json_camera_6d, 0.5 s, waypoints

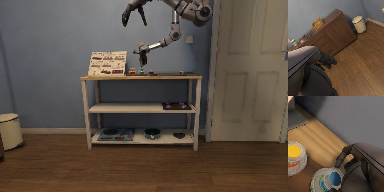R -21 -296 1589, 3 98 18, 5 -18 98, 27, tips 15 17 109, 23 74 110, 5 46 62, -12 44 55, -28 40 50. L -50 -408 859, 2 98 20, 100 -1 -3, 96, tips 15 12 123, 26 -105 124, 5 -106 125, -16 -106 122, -40 -102 103. Base. Camera 913, -2 -98 -20
{"right": {"position": [-0.021, -0.296, 1.589], "rotation": [-0.998, 0.021, 0.056, 0.051, -0.184, 0.982], "gripper": 0.027, "thumb": [0.015, 0.017, 0.109], "index": [0.023, 0.074, 0.110], "middle": [0.005, 0.046, 0.062], "ring": [-0.012, 0.044, 0.055], "little": [-0.028, 0.040, 0.050]}, "left": {"position": [-0.050, -0.408, 0.859], "rotation": [0.022, -0.201, 0.979, 1.000, -0.013, -0.026], "gripper": 0.096, "thumb": [0.015, 0.012, 0.123], "index": [0.026, -0.105, 0.124], "middle": [0.005, -0.106, 0.125], "ring": [-0.016, -0.106, 0.122], "little": [-0.040, -0.102, 0.103]}, "base": [0.000, 0.000, 0.000]}

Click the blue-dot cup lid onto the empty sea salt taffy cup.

{"right": {"position": [-0.022, -0.296, 1.590], "rotation": [-0.998, 0.019, 0.056, 0.051, -0.196, 0.979], "gripper": 0.012, "thumb": [0.017, 0.029, 0.105], "index": [0.022, 0.062, 0.105], "middle": [0.005, 0.046, 0.062], "ring": [-0.012, 0.043, 0.055], "little": [-0.028, 0.040, 0.051]}, "left": {"position": [-0.050, -0.408, 0.859], "rotation": [0.023, -0.201, 0.979, 1.000, -0.013, -0.026], "gripper": 0.096, "thumb": [0.015, 0.012, 0.123], "index": [0.026, -0.105, 0.124], "middle": [0.005, -0.106, 0.125], "ring": [-0.016, -0.106, 0.122], "little": [-0.040, -0.102, 0.103]}, "base": [0.000, 0.000, 0.000]}
